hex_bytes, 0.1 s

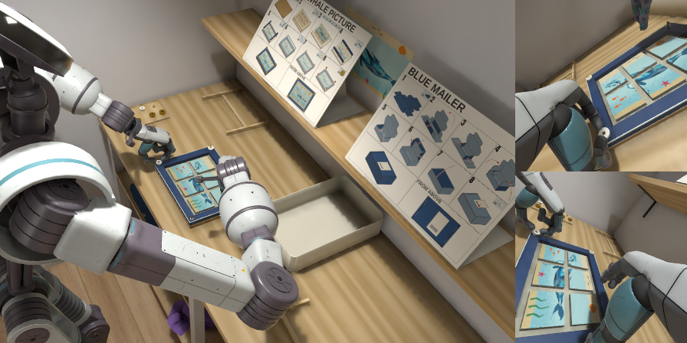R -35 1248 1260, -1 99 16, 0 -16 99, 110, tips 22 -7 153, 34 123 155, 9 123 155. L -283 1301 1429, -1 100 1, -86 0 -51, 5, tips 25 -38 134, 27 -71 136, 9 -56 81. Base. Camera 1342, 4 68 73, 100 -5 0

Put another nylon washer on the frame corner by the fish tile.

80080080080080080014780080080080080080080080080080080080D800800800FFF800800800800800800800800800800800800
